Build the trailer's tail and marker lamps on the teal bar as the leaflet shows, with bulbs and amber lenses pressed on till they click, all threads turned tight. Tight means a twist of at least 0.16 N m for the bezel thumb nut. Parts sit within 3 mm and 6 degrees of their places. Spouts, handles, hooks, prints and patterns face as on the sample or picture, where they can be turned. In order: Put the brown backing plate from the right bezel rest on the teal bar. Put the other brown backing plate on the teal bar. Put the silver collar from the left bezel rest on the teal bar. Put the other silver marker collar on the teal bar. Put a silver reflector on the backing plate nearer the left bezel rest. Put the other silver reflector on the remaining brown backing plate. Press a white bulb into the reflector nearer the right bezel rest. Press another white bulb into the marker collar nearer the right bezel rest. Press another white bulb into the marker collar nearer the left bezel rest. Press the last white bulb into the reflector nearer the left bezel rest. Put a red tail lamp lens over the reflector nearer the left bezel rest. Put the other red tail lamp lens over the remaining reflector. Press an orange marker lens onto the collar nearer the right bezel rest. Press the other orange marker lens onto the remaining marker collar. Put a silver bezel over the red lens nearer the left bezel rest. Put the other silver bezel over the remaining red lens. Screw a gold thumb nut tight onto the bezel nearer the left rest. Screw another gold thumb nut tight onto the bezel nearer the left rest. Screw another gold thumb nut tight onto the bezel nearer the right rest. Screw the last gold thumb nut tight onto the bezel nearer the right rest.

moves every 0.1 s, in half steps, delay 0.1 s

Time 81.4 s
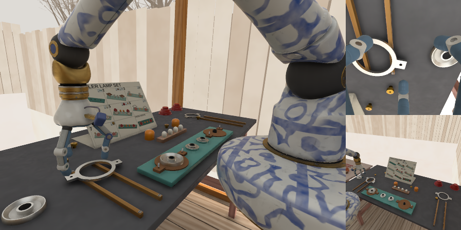C514 R440556350501600501410501456092t500446646i547527646m453527646e506456322

R396534435
R419530450498500502500
R445522466
R471512485
hold
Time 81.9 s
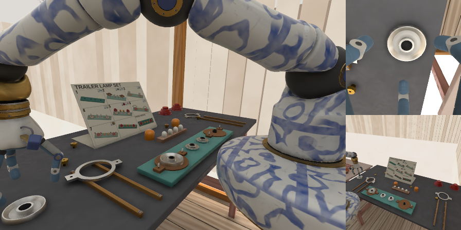C514 R422563338501600501410501456092t500446646i547527646m453527646e497474323

hold
hold
R500520502
R498542502
R498554502
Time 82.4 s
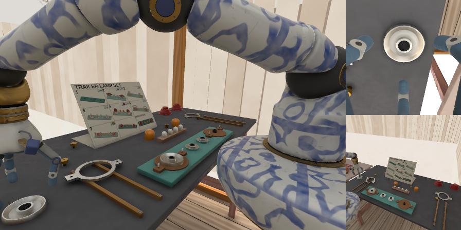C514 R421567338501600500410501456092t500446646i547527646m453527646e496476324

R498554500500500502500
R500544500
R500532500
R500516502
hold
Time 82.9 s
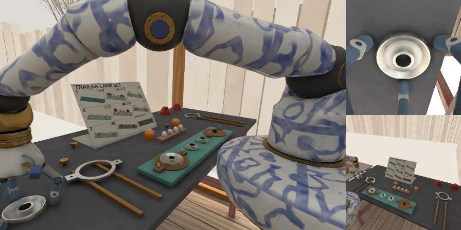C514 R421577338500600500410500456092t500446646i547527646m453527646e495482324

hold
Rt500503500i497498500m503498500
Rt500509500i492495500m508495500
Rt500512500i489494500m511493500
Rt500512500i489494500m511494500
Rt500501500i498499500m502499500
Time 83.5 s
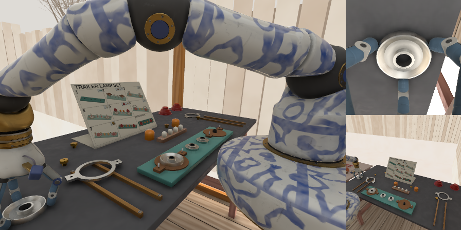C514 R421577338500600500410500456075t500454647i540523646m460523647e495482325

Rt500503500i494497500m506497500
Rt500507499i490494499m510494499
Rt500508499i489494498m511493498
Rm511494498
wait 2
R502480500
R508458505
R526448525e517448492
R548454547
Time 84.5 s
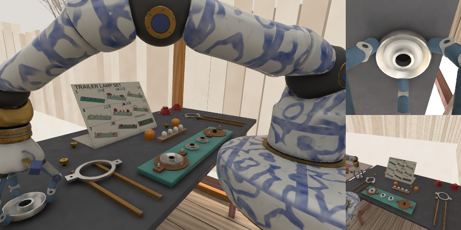C514 R422572339500600500410500456074t500455646i539522646m461522646e497475324

R573464574
R591472591
R601476598e534422525
R603476601e533430531
R603476601e532438539
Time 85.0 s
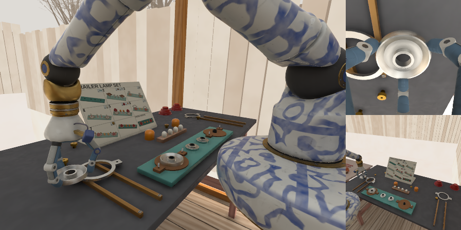C514 R443564360499600499410499456074t500455646i539522646m461522646e505454329

R602478603e532444545
R602480603
R602480603502500498500
R604484603
R604486603e527470557
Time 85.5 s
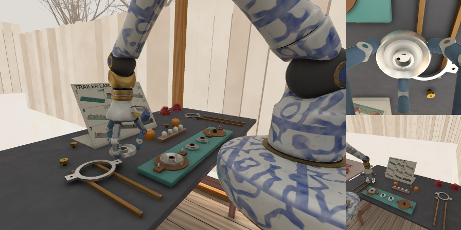C514 R470558386498600500410499456074t500455646i539522646m461522646e514441344

R602488603
R603490601
R604494603
R603496601e522496564
R601498600
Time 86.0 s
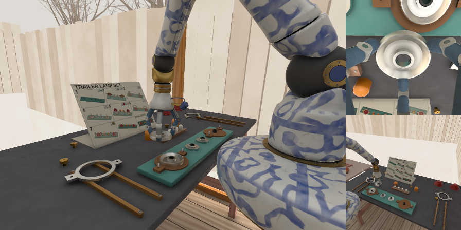C514 R498556413499600500410499456074t500455646i539522646m461522646e521436361

R603500601
R603504601502500498500
R603506601e521516576
R603508601e521524576
R603508601
